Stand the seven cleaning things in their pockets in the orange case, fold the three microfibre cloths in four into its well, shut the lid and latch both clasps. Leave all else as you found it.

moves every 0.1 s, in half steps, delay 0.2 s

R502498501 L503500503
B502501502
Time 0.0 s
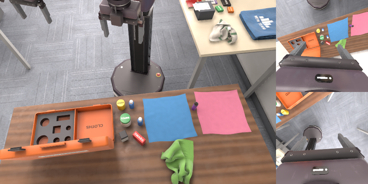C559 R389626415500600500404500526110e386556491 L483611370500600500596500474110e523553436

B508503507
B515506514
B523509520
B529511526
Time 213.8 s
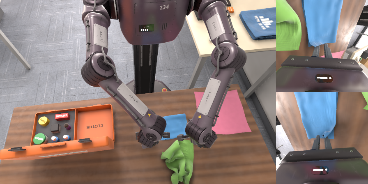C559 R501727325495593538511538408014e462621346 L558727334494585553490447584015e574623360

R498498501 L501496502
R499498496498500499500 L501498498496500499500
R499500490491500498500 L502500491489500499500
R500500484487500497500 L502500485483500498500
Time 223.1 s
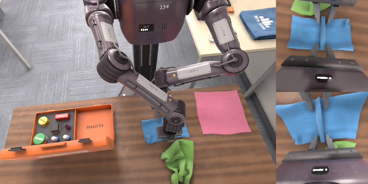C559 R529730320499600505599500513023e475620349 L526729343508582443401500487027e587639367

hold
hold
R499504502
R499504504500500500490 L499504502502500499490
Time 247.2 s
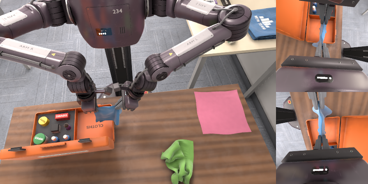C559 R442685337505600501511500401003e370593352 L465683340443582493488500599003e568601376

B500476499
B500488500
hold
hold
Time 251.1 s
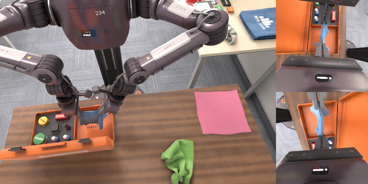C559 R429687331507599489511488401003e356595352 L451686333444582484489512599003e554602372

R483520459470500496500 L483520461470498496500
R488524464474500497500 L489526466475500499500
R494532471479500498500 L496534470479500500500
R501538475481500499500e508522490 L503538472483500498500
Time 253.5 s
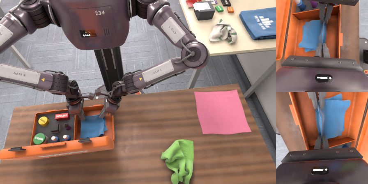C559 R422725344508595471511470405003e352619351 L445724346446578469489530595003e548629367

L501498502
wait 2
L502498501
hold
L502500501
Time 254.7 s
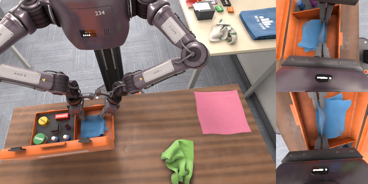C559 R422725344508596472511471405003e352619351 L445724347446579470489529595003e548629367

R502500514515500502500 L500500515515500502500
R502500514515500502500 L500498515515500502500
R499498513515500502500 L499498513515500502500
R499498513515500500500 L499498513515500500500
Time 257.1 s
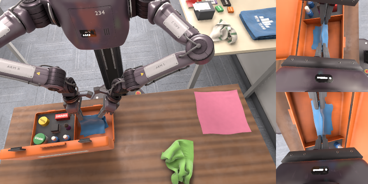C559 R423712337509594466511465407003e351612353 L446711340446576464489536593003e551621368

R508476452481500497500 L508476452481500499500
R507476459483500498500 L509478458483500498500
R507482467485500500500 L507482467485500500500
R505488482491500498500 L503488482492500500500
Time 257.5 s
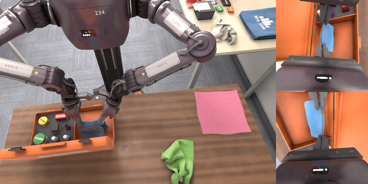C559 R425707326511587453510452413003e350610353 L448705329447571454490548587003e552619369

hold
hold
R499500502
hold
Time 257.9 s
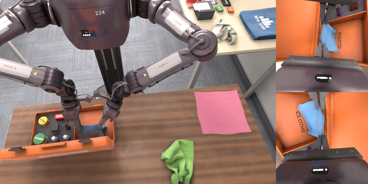C559 R426705322512585449510447416003e350610353 L449703325448569450490553584003e553618369

hold
hold
hold
hold
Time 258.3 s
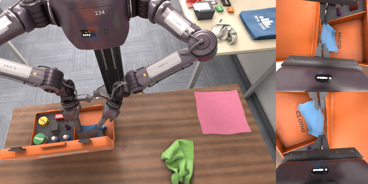C559 R426705322512585449510448415003e350610353 L448703325447569450490553584003e552619369

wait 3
R500482515509500502500 L498482515508500500500
R500464529518500503500 L497464528519500501500
R497450540524500504500 L496452538526500503500
R496448547528500505500e502460506 L496450547528500503500
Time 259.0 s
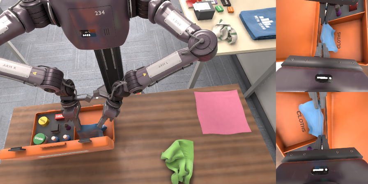C559 R426702324511587453510452413003e350607353 L448701327447571454490549587003e553616370

R494460554531500506500 L496460553530498502500
R496474559531500506500 L495474557532500502500
R497486563532500504500 L496488561532500504500e503484503
R496494568532500504500 L495494566530500504500
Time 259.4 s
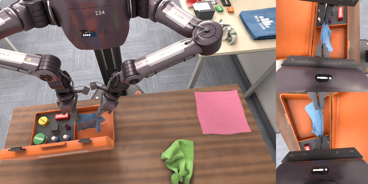C559 R424693335508596472512472405003e350601355 L447692338446579470488528595003e554609371

R496496568532500504500 L494496568530500504500
R496496568530500504500e506488498 L496496568530500502500
R495504564526500503500e510480499 L495504564526500503495
R496516559521500502500e507494496 L496516559521500502500
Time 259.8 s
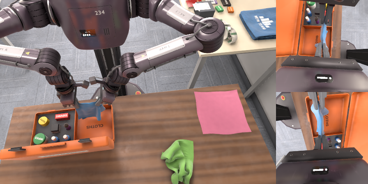C559 R423691349505600496512496401003e350599355 L446690352444582489488504599003e555609372

R495524555517500502500 L495526555517502502500
R495530551515500502500 L493530550513502503500
R495530543513500501500 L495530543511500501500
R497526528511500501500 L498526530511500501500
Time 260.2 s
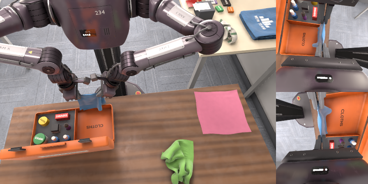C559 R422695362503599512512511401003e352600353 L445694364442582502488489599003e555613371

R499522498 L502522499509500502500
R504518470504500501500 L504518470
R507516457 L505516457502500499500
R506516455 L506516455502500499500
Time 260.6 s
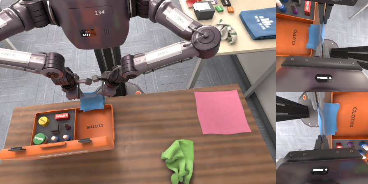C559 R422701364502598518512518402003e353604352 L445700367441581508488482598003e554617371

R505516457502500499500 L504516455
R503514460e520500490 L505514459502500501500e490500488
R504514464 L504512464
R504510470500500500500 L504510470
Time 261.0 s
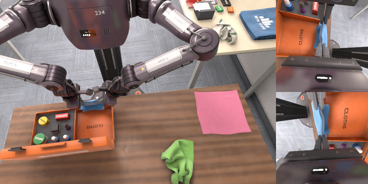C559 R423705354503598520512520403003e356605350 L446704357441580509488480597003e552617369

R502504485 L504506484
R501500498
hold
hold
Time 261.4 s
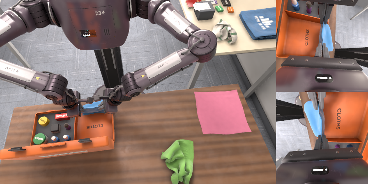C559 R424707348502598521512520403003e358605349 L446706351441580510489479597003e551617368

hold
hold
hold
hold
hold
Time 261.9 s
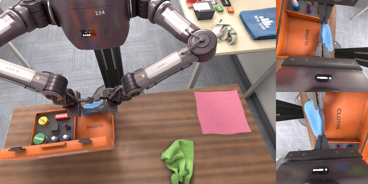C559 R424707348502598521512520403003e358605349 L446706351441580510488480597003e551617368

hold
R498476515504500501500 L498476517502500499500
R496450530506502500500 L496452530506500500500
R497436540506502500500 L495436541506500500500
R494434547511500501500 L494434547508500500500
R492448560515500502500 L492448560513500503500
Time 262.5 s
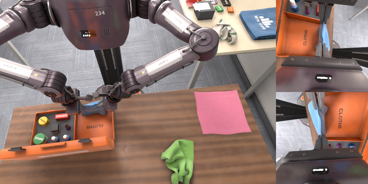C559 R423700352502597523511523403003e355602351 L446699355441580512488477597003e553614370

R491468573517500502500e492490510 L492468575518500503500e509492510
R493480581519500503500 L491478581519500503500
R493486579519500503500 L490486577519500501500
R495508555513500501500 L494510554513500501500
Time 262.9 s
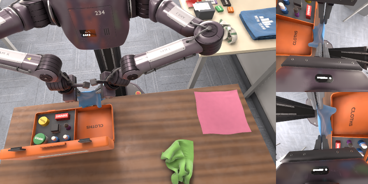C559 R421690366501594533511533406003e352599354 L444689369440577520488467594003e556612372

R497532528 L497532528
R499544511500500500500 L499544513498500501500
R501546502496500499500 L499546504496500499500
R502538491493500498500 L501538489494500500500
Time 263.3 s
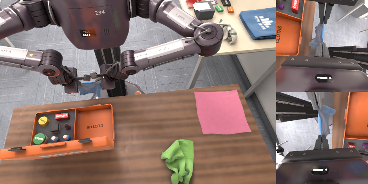C559 R420694377500591540510540409003e352604353 L443693379439575525488460591003e555616371

R502526477494500500500 L503526474492500500500
R504516464492500500500e514498492 L506516463494500500500
R506510455491500498500e513490494 L508512454493500498500
R507508450491500498500e511494495 L508510452491500498500
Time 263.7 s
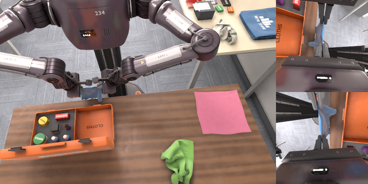C559 R421702373501593537511536407003e353606351 L443701375440577522489465593003e554619371

R506510453492500500500 L506508453491500498500
R506508453492500500500 L506508453492500500500
R506508453491500498500 L506508453492500500500
R505508457491500498500 L505508459491500498500
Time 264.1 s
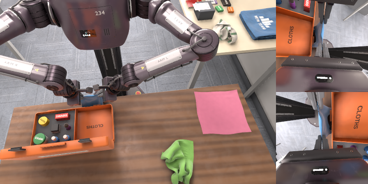C559 R422704362501595531511530405003e356606350 L445703364441579517488470595003e553618370

R503506466494500500500 L504506464e489492491
R501504481496500499500 L503502481496500499500
R501500496
hold
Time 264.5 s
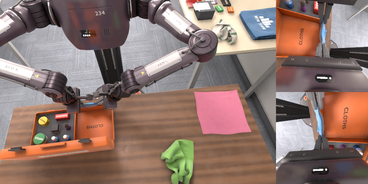C559 R423706352502597526511526404003e357606349 L446705355441580513488475596003e552617368

hold
L501500502
hold
hold
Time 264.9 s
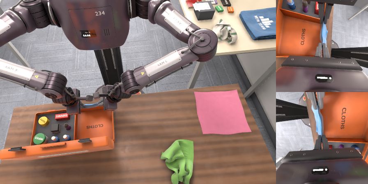C559 R423706352503597525511525404003e356606349 L446705355441580513488476596003e552617368

L498500501
hold
L501500502
hold
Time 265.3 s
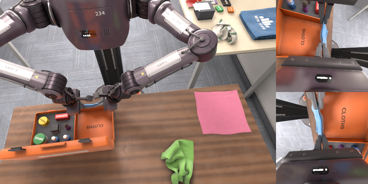C559 R423706352503597525511525404003e357606349 L446705355441580513488476596003e551617368

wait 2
R500502500 L500500500
R502512491 L502512491
R503524481 L503524482501500502500
R503534474498500501500 L504532476
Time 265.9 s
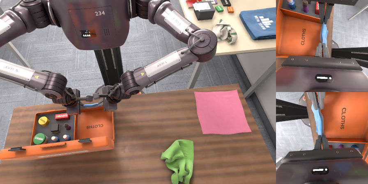C559 R423707351503597525511525404003e357607349 L446706354441580513488476596003e551618368

R505538472e527512486 L505536472
R503538472496500501500 L505536472
R503534472 L503534474496500499500
R503534474496500499500 L502534479
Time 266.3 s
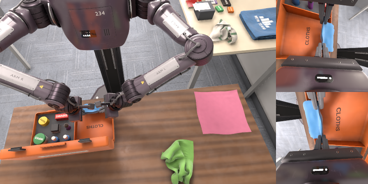C559 R424715345502597524511524404003e362610346 L447714347440579513489475596003e548622366

R504532476496500499500 L504532476496500499500
R504526476494500500500 L503528474494500500500
R503520474492500500500 L503520474494498500500
R503512472491500498500 L505512474492498500500
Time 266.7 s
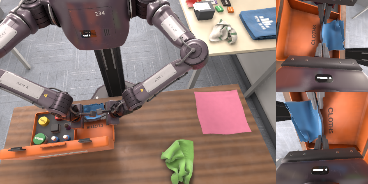C559 R425723339502598521512521403003e365613345 L448722342441580510489479597003e545625365

R503506472491500498500 L505506472489500499500
R502502470489500499500 L503502472489500499500
R505502472489500499500 L504502470489500499500
R503502474489500499500 L503502472491500498500
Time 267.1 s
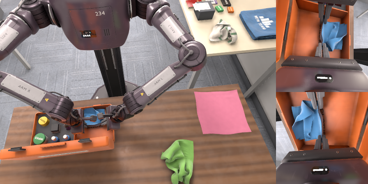C559 R425725332503599515512514402003e366614344 L448724335441581505488486598003e544626364

R502502479491500498500 L502502479493500498500
R501500487 L503500489496500499500
R501498498498500501500 L501500498
hold
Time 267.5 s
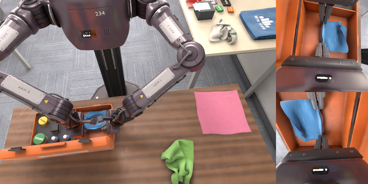C559 R426725327504599509512509401003e366614344 L449724330442582501488491599003e543626363

hold
hold
R499500502
hold
R499500502
L501498502
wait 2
R499500502500500500522 L499498502498500501523
